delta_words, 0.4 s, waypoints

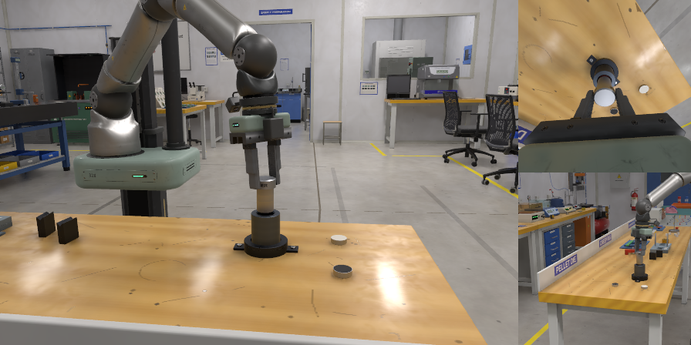R 8 177 739, 6 100 -7, 76 0 65, 39. Base. Camera 315, 0 21 98, 100 1 0

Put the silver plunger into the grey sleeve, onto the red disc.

R down 9 tipnear 1 close 10 B500500500
